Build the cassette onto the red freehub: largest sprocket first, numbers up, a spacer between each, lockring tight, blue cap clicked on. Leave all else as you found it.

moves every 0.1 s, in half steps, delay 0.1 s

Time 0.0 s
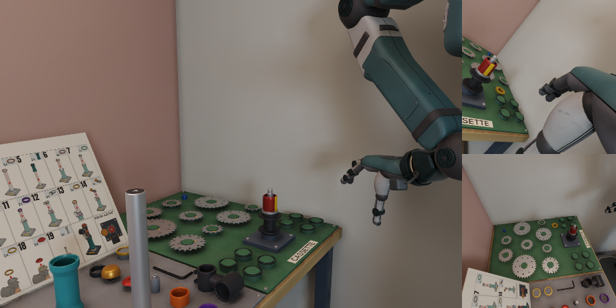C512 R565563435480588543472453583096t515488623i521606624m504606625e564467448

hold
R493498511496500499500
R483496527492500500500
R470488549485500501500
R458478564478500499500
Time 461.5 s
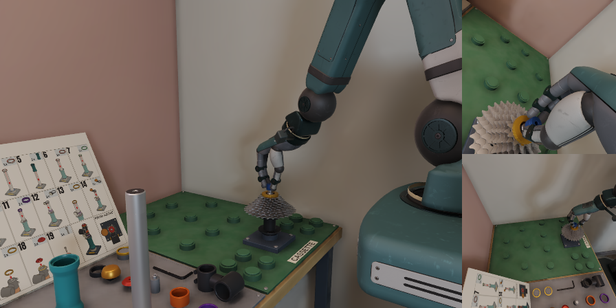C512 R519564465496600507444492583011t514532624i521556625m504560625e566438402

hold
R500502500t501507498i499497499m500497499
Rt500502500i500499500m500499500
Rt500499500i500501500m500501500
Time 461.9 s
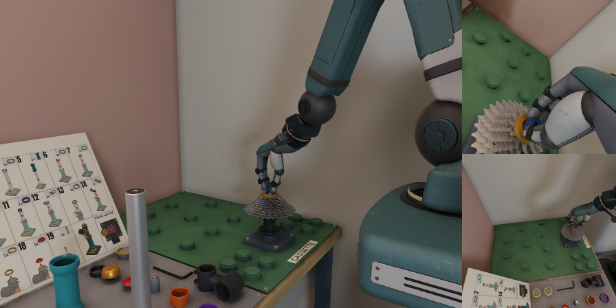C512 R519565465496600507444492583012t515532624i521557625m504560625e566439403

Rt500497500i500503500m500503500
R500500500t500495500i500505500m500506500
Rt500492500i500511500m500508500
Rt500496500i500509500m500506500
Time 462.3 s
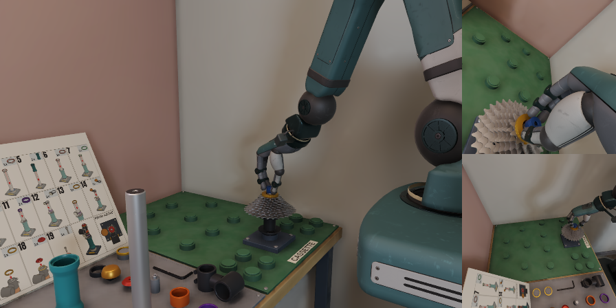C512 R519565465496600507444492583020t514528625i521561625m504564625e566439403

Rm500503500
Rt501501500
hold
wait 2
R500488500
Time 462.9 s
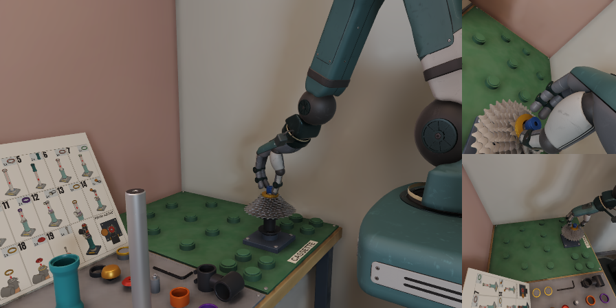C512 R519565465496600507444492583028t515525625i521569625m504569625e566439403

R500476500t500506500i500495500m500495500
R500472500498500500500
R500476500497500497500t500506500i500495500m500495500
R501480502495500497500t500506500i500495500m500495500
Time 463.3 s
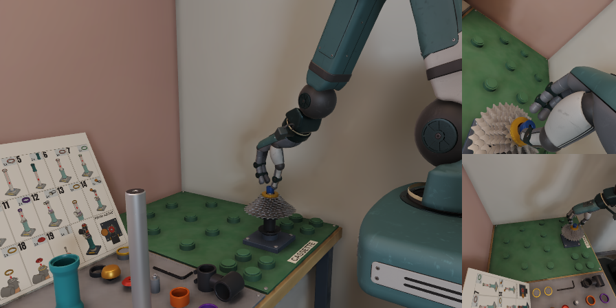C512 R519560465496600506444493583020t515530625i521564625m504564625e569437398

R501480502493502496500t500505500i500495500m500495500
R501482502493502496500t500505500i500495500m500495500
R501484502493500496500t500506500i500495500m500495500
R501490502t500506500i500495500m500495500
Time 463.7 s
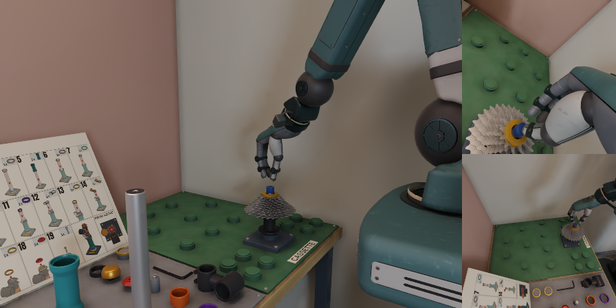C512 R520556465499600501445498583008t515536625i521559625m504559625e571437395

Rt500506500i500495500m500495500
R500500500500500500500i500494500m500494500
R500500500t500504498i500498499m500499499
Rt500508497i499495498m500498499
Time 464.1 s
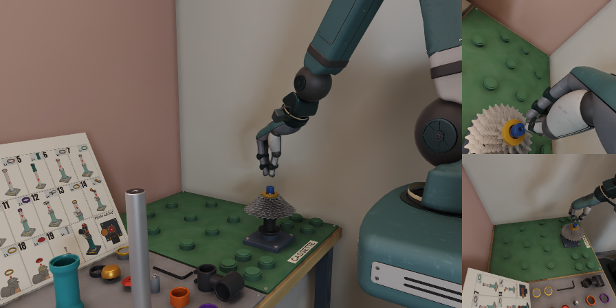C512 R520556465500600500445500583000t515542625i521553626m504552626e571436395

Rt501513495i499493496m500497498
R500502500t500505499i500497499m500499500
R500516500i500497499
R500530500
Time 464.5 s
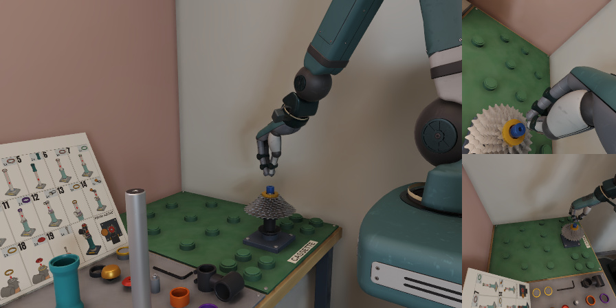C512 R520556465500600500445500583000t515544624i521553625m504552625e570437396

R500532500
R500528500
R502522500
R500518500
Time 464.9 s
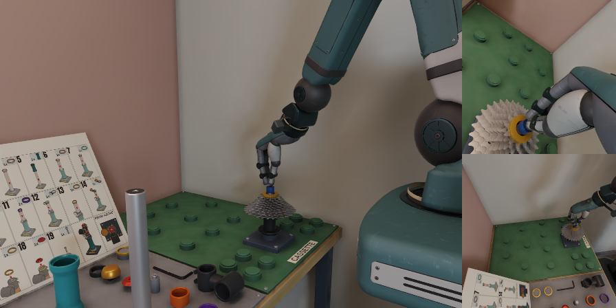C512 R520562465500600500445500583000t515544624i521554625m504552625e567438400

R500522500t501508497i499494498m500498499
R500526500t502513495i499491497m501497499
R502532500
R502536500
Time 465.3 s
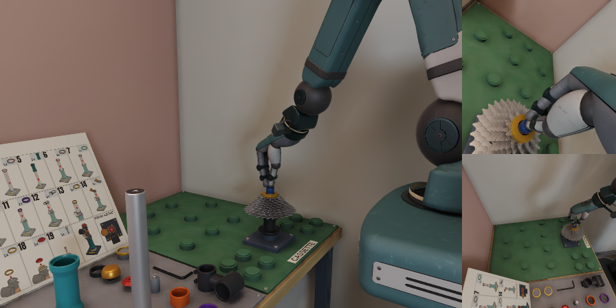C512 R520562465499600501445499583000t515544624i521553626m504551624e567438401

R500538500i499491496
R500536500
R500522500
R500508500
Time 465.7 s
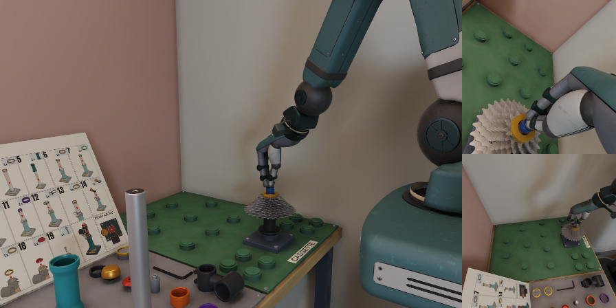C512 R520562465499600501445499583000t515544624i522553626m505551624e567438401

R500492500
R502476500
R502466500
R500466500
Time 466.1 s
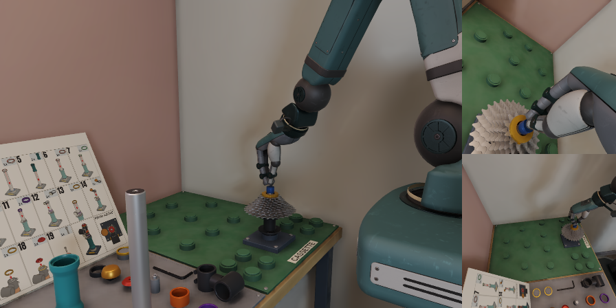C512 R520559465500600500445500583000t515545624i521553625m505551625e570437397

R500478500
hold
hold
hold
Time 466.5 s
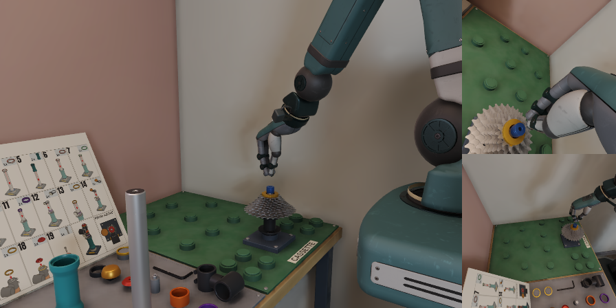C512 R520555465500600500445500583000t515545624i521553625m505551625e571436395

R500514502t501505499i499496499m499500500
R500528502t500502499i500498499m499501500
R500534500t500502499
R500530500
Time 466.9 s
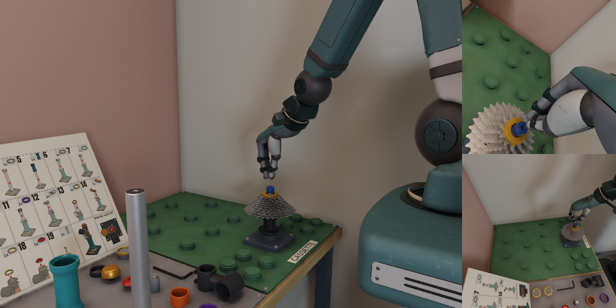C512 R520559465500600500445500583000t515544624i522554626m504552625e569437398

R500524498
R500518500
R500518498t501504499i499496499m501499500
R500524500t501509497i499493498m501497500
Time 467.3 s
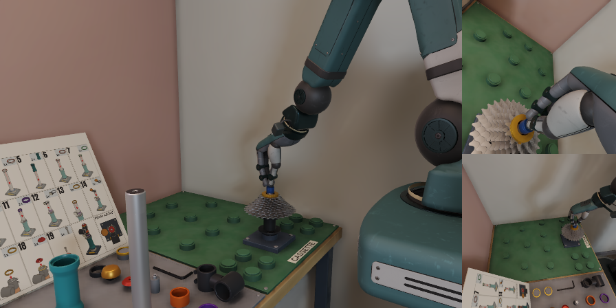C512 R520562465499600501445499583000t515545624i522554625m504551624e567438401

R502528500t501512495i499491496m500497499
R502534500i499490496
R500540500t501512496
R500544500
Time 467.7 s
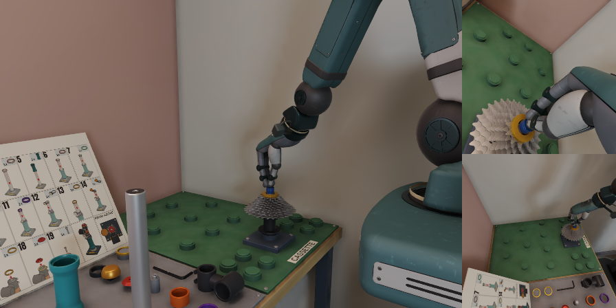C512 R520563465499600501445499583000t515546623i522553625m504550624e566438402

hold
R501542502
R501528502
R501512504
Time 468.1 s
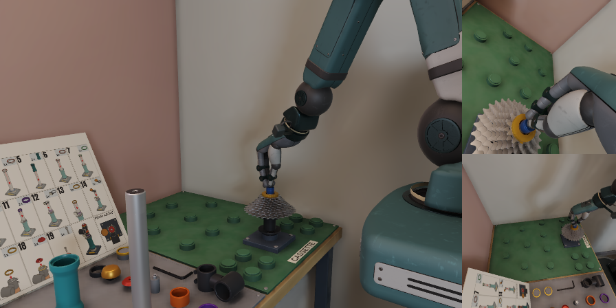C512 R520563465499600501445499584000t514547623i522554626m504551624e567438401

R501494502
R501476502t502510496
R502464500
R500464500
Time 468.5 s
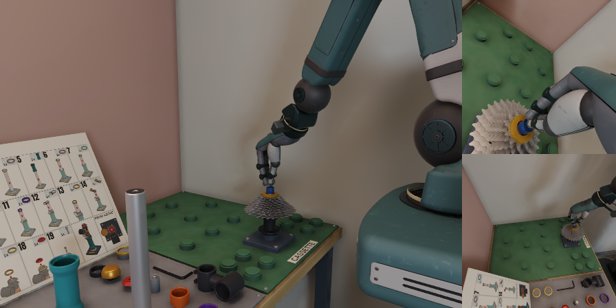C512 R520559465500600500445500583000t514546624i522553625m504551624e570437397

R500478500
hold
hold
hold
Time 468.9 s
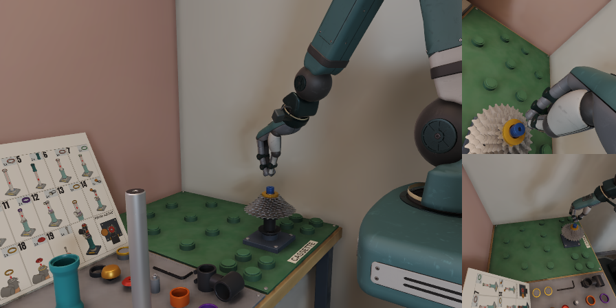C512 R520556465500600500445500583000t514546623i522553625m504551624e571436395

R500474500t502502499i499499499m500505501
R500446498t500469504i501530502m499536503
R506424491t500432493i502561493m498567493
R512418484t500423483i500569483m501566485
